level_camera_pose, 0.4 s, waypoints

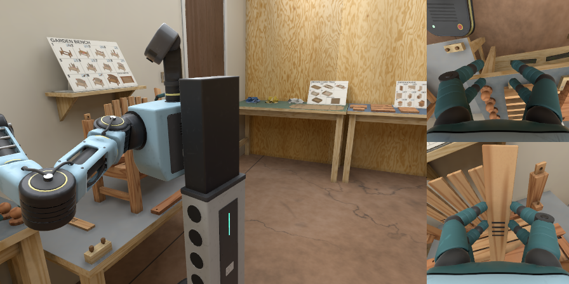R -300 192 1505, -77 39 50, 61 23 76, 34, tips 19 -23 130, 19 26 131, -19 26 131, -19 -24 131. L -548 353 641, 0 100 0, -61 0 -79, 43, tips 18 30 131, 19 -30 131, -19 -30 131, -19 30 131. Base. Camera 648, -1 27 96, 100 3 0
R425548626423539550561523576034t500500500i500500500m500500500r500500500 L363588410500600500439500421043t500500500i500500500m500500500r500500500 B500500500

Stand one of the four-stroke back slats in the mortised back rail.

R411558656412503548548499588019t500520493i500466485m500470487r500531486 L363588410500600500439500421044t500499500r500499500
